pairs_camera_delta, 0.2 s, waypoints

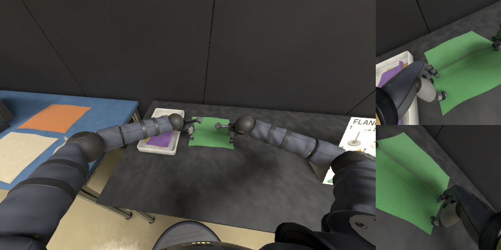R 241 74 714, 8 74 66, 12 -67 73, 27, tips 15 17 124, 15 76 125, 6 43 74, -10 40 66, -21 39 60. L 31 57 733, 30 73 61, -12 67 -74, 27, tips 15 -17 124, 16 -74 125, 6 -44 74, -10 -41 66, -21 -39 60. Base. Head -8 46. Camera 581, 0 -70 -72

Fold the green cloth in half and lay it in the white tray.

R: position x=+0 y=-2 z=+4 grip=+1 thumb thumb_x=+0 thumb_y=+0 thumb_z=+0 index index_x=-1 index_y=+3 index_z=+0 middle middle_x=+0 middle_y=+0 middle_z=-1 ring ring_x=+0 ring_y=+0 ring_z=+0 little little_x=+0 little_y=+0 little_z=+0 | L: position x=+0 y=-1 z=+4 rotation rx=-0.2 ry=-0.1 rz=+0.0 grip=+3 thumb thumb_x=+0 thumb_y=+0 thumb_z=+0 index index_x=-1 index_y=-6 index_z=+1 middle middle_x=+0 middle_y=+1 middle_z=+0 ring ring_x=+0 ring_y=+0 ring_z=+0 little little_x=+0 little_y=+0 little_z=+0
